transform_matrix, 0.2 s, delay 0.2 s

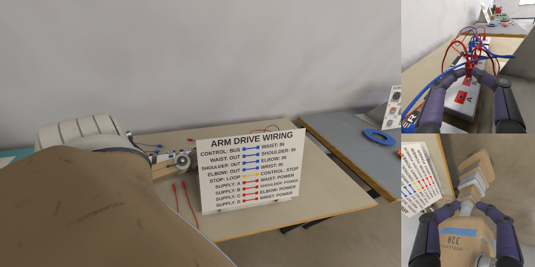R 315 -299 1224, -20 36 -91, -57 -80 -19, 28, tips 0 -23 146, 0 22 146. L 499 296 926, 95 -19 -26, -20 -98 -1, 6, tips 0 12 145, 0 -10 146. Base. Head 50 44. Camera 69 63 1471, 46 56 -69, 77 -64 0
right matrix: 0.798 -0.568 -0.202 0.315 -0.479 -0.800 0.360 -0.299 -0.366 -0.191 -0.911 1.224; gripper: 0.028; thumb: 0.000 -0.023 0.146; index: 0.000 0.022 0.146
left matrix: 0.250 -0.201 0.947 0.499 -0.061 -0.980 -0.191 0.296 0.966 -0.010 -0.257 0.926; gripper: 0.006; thumb: 0.000 0.012 0.145; index: 0.000 -0.010 0.146
base: 0.000 0.000 0.000
head: 0.874 0.759

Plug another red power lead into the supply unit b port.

right matrix: 0.798 -0.568 -0.202 0.315 -0.479 -0.801 0.360 -0.299 -0.366 -0.190 -0.911 1.224
left matrix: 0.251 -0.195 0.948 0.508 -0.064 -0.981 -0.185 0.294 0.966 -0.014 -0.259 0.926; gripper: 0.000; thumb: 0.000 -0.011 0.133; index: 0.000 0.023 0.125
head: 0.871 0.760
